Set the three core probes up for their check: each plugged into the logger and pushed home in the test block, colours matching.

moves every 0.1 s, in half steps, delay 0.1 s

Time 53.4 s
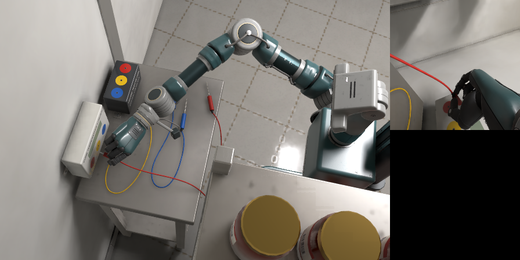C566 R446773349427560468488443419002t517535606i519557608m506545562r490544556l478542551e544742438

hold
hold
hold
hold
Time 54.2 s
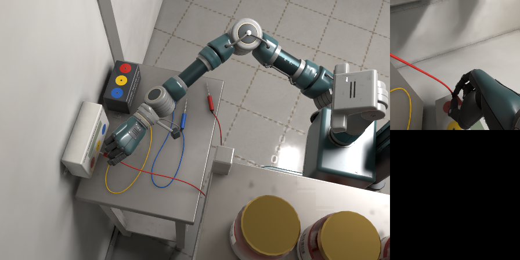C566 R446773349427560468488443419002t517535606i519557608m506545562r490544556l478542551e544743438

hold
hold
hold
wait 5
R501504494499498496500
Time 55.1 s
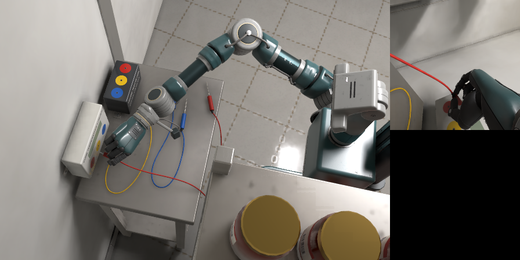C566 R446773349427560468488443419002t517535606i519557608m506545562r490544556l478542551e544743438

R498508490498498492500
R493512487498496488500
R491518484497494484500
R488520482496494482500
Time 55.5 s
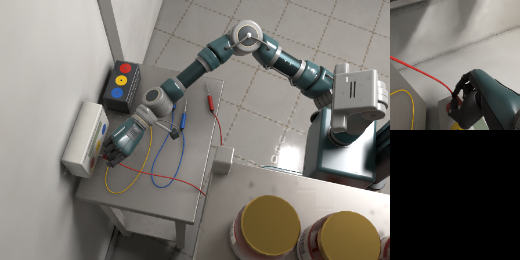C566 R445775348431564466487442420002t517535606i519557608m506545562r490544556l478542551e544739434

R488520482496494482500
R487518486497494484500
R487514488498496488500
R489506494500498492500e489514476
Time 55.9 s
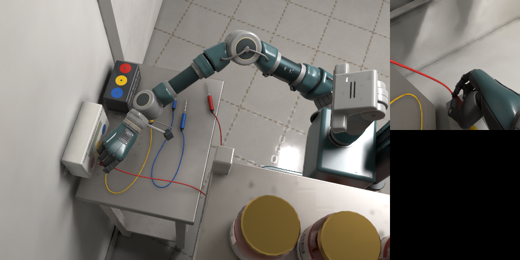C566 R442779345441571461483442420002t517535606i519557608m506545562r490544556l478542551e541736423

R489502498t502509496m500500501e491516486
R488500502500500500500e491514487
R490500502
R490500502t501511494i501489493
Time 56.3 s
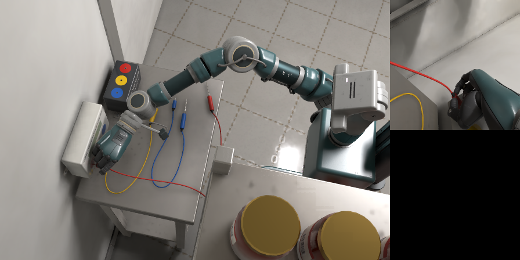C566 R439780344445573460482442420002t518535606i519557608m506545563r490544556l478542551e539738419

R494500499t501510495i502490494
Rt501511494i502490494
Rt501513493i503488493
Rt500515491i502486491
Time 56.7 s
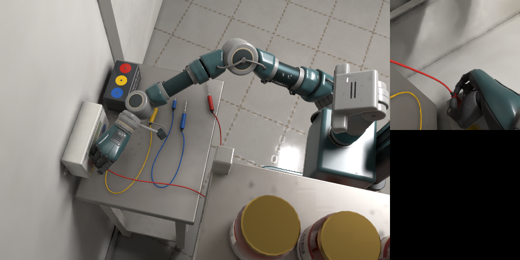C566 R438780344444573460482442420002t520535606i520557607m506545563r490544556l478542551e539739418

Rt501517490i504485490
Rt501520488i504482488
R500500500
R504500499t501521488i504481487
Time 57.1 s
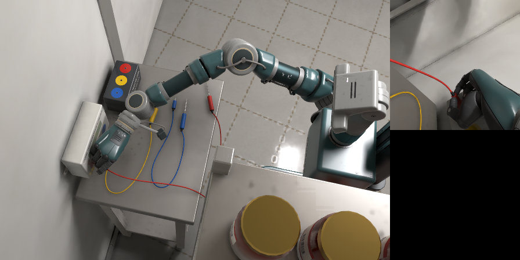C566 R438780344444573460482442420001t520535606i519557607m506545563r490544556l478542551e539739418

R512498500
R520496498t501519489i504482488
R524490499t500514492i503485491m500500499r500500499l500500499
R522484506t500509495i502489494
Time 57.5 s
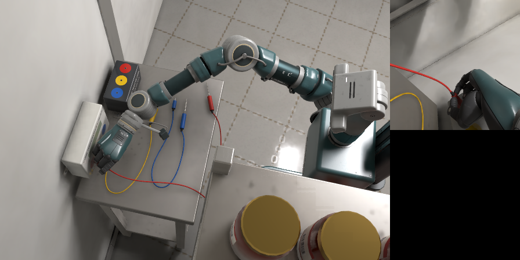C566 R441780344444573460482442420000t519536606i518557608m506545563r490544556l478542551e540738420

R518480511i502490494
R517476513
R515476513t500509495l500500501
R513480512
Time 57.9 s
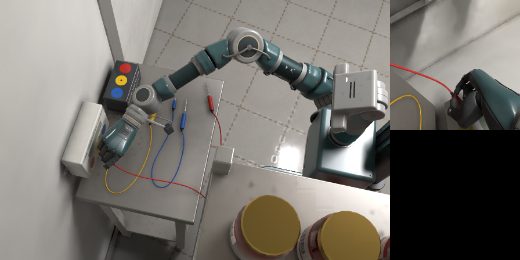C566 R444776347444573460482442420001t519535606i518557608m506545562r490544555l478542550e543734424

R510484510
R507490505
R504494501
hold
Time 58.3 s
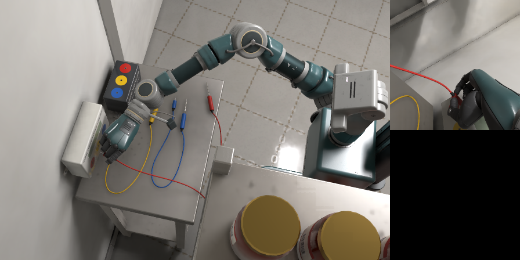C566 R445773349444573460482442420001t519535606i518557608m506545562r490544555l478542551e545731426

hold
hold
R499504494500500498500
R494512489
R488522482499500496500
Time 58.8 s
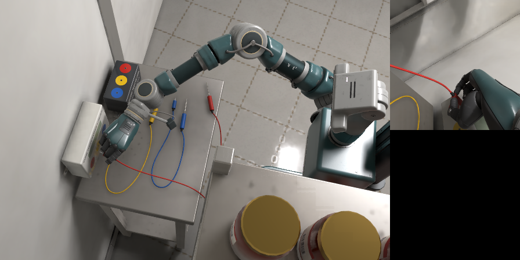C566 R445773349445573460481442421001t519535606i518557608m506545562r490544555l478542551e545731426

R485528478499502494500
R484526481498502492500
R484522483499502494500
R486514491
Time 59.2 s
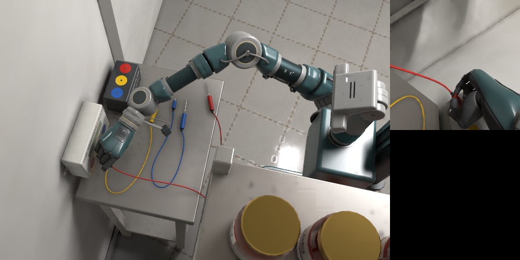C566 R441779345448575459478442421001t519535606i518557608m506545562r490544555l478542551e541735421

R487506497
R488500500
R490500500
R489500504t499511495i503488493m500500501r500500501
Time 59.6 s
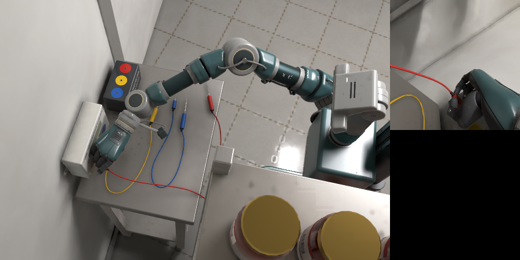C566 R439780344449576459478442421001t519535606i518557608m506545562r490544555l478542550e539738417

R487500507t499513493i503486491e493516495
Rt499515492i503484490e493514497
Rt499517491i504483489
Rt499519489i504481487
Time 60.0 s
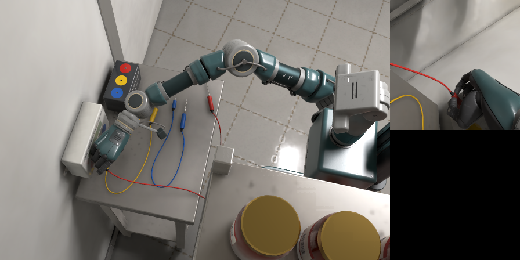C566 R439780344448575459478442421001t520535606i519556607m506545563r490544556l478542550e539739417

Rt499520488i504481486
hold
hold
R493500507
R497500507
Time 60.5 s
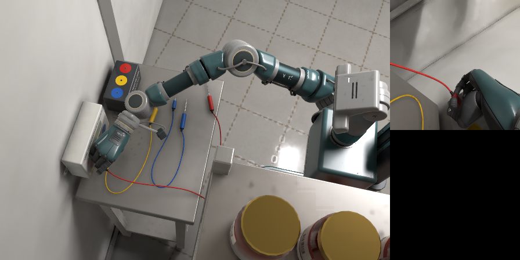C566 R439780344448575460478442421000t520535606i519557607m506545563r490544556l478542550e539740417

R503500505
R511496504
R518490507
R524482505
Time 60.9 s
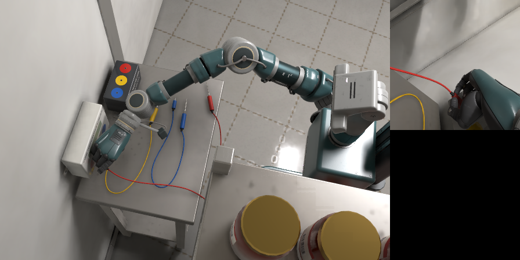C566 R439780345448575460477442422000t518536606i518557608m506545563r490544556l478542551e539738419

R524478507t501516491i504483488m500500499r499500499
R521474512t501511495i503487492l500500499
R517476513t500508497i502489494
R515480511i502489493l501500500
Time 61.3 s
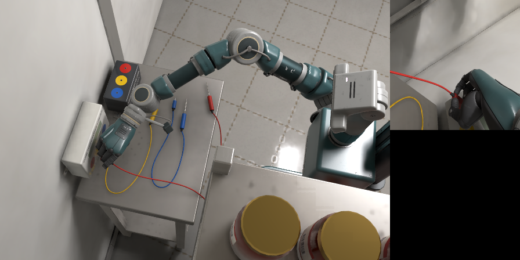C566 R444776348448575460477442422000t517536606i518557608m506545562r490544555l478542550e542734423

R510484508
R507490505
R504494501
hold
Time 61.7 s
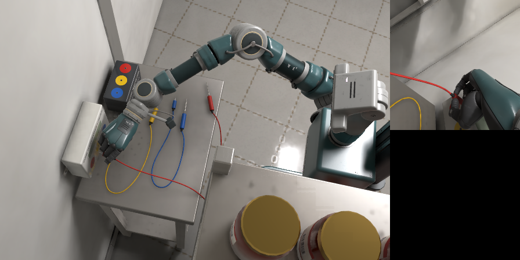C566 R445773349448575460477442421001t516535606i518557608m506545562r489544555l478542550e544731425

hold
hold
R499506494500500498500
R496512489499502494500
R491520484498504492500
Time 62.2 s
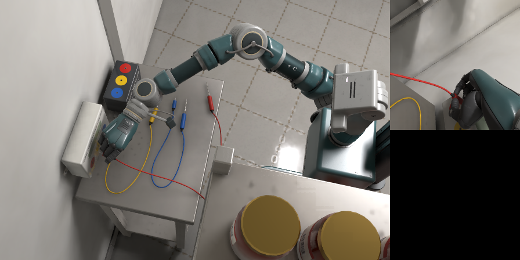C566 R445773349449576460477442422001t516535606i518557608m506545562r489544555l478542550e544731425

R487526478498506490500
R487528478498508490500t502509496m500500501
R486524482498506490500
R486514491499504494500
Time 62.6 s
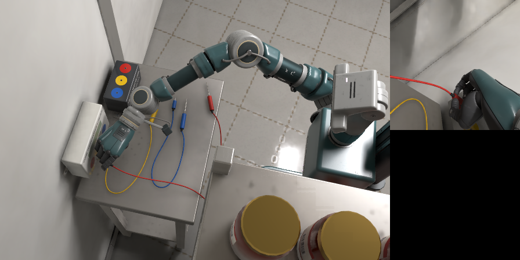C566 R443779346453579461470443423001t516535606i518557608m506545562r489544555l478542550e542733420

R487506497
R488502500
R488500502
R486500503t502511495i503487491
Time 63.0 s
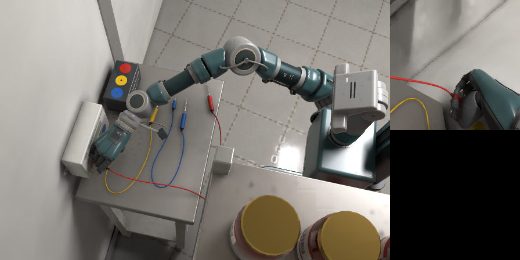C566 R440781345454580461467444424001t516535606i518557608m506545563r490544555l478542550e540736416

R486500503t502513494i503486490
Rt502515492i504484488
Rt503518489i504483488
R489502506t502520488i504482487
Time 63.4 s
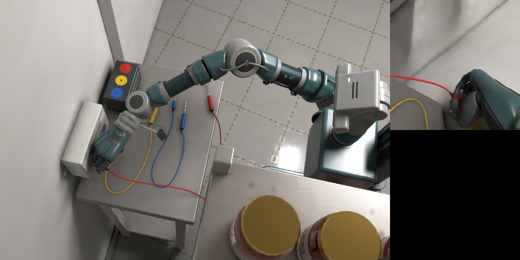C566 R439780344453579461467443425001t518535606i519557608m506545563r490544555l479542549e539737415

Rt502520487i504481486
hold
hold
R493502504
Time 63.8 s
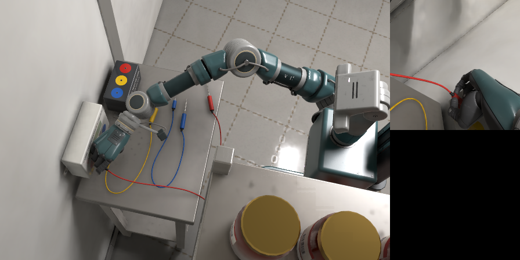C566 R439780344452579461467443424000t518536606i519557608m506545563r490544555l479542549e539737415

R497500505
R505500503
R513498502
R517492505
